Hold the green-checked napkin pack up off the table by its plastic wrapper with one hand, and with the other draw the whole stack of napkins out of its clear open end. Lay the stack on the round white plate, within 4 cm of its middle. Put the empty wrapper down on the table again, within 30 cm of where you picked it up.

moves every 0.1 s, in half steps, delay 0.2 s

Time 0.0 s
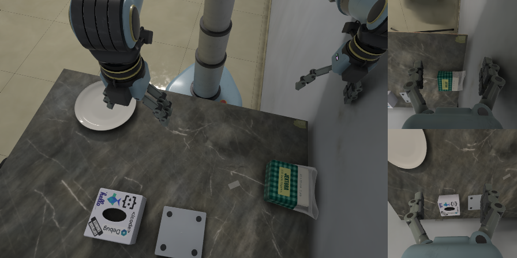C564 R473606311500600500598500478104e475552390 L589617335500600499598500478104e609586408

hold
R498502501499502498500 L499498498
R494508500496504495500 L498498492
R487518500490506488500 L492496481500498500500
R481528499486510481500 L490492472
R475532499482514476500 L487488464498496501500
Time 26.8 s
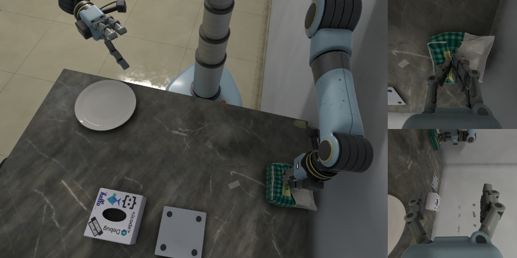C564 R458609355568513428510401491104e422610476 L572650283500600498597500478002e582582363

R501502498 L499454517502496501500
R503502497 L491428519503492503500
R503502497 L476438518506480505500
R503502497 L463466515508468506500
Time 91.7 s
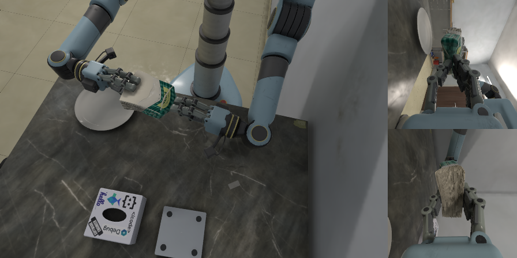C564 R464627340594500465502400504034e438614434 L492628328406499535502400503002e567599379

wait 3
R489500505
R481500508
R472500512
R465500515
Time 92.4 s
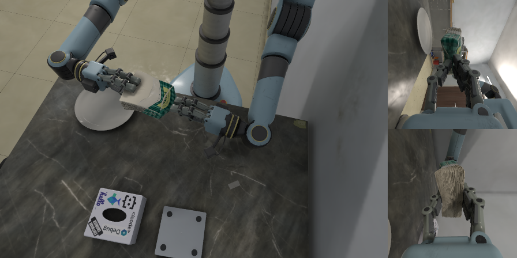C564 R464627340594500465501400505031e438614433 L492628328406499535502400503002e567599379

R459502516
R459502516
R463500515
R472500510
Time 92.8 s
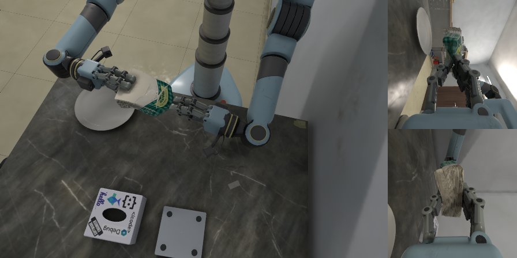C564 R459627342594500465501400505031e435613434 L491628329406499535503400503002e567599379

hold
hold
hold
hold
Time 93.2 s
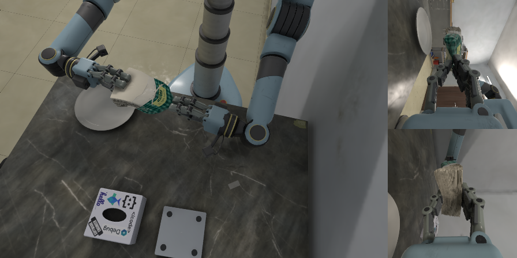C564 R457627342594499465501400505031e434612435 L491628329406499535503400503002e567599379

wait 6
R499502502
R513502496
R527500492
R532498488
R530498489
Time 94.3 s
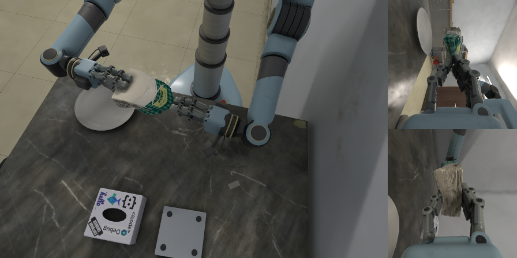C564 R459627341594500465502400505031e436613434 L492628328406499535502400503002e568599379

R524498491
R517500495
R512500497
hold
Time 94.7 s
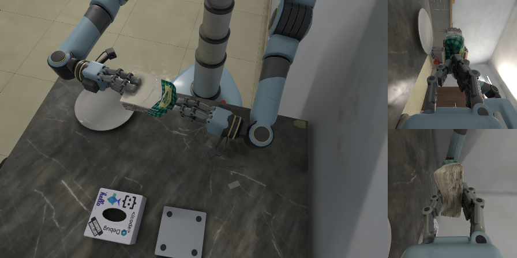C564 R465627339594500465502400504030e439614433 L493628328406499535502400503002e568599379

hold
hold
R510498497
R519498494
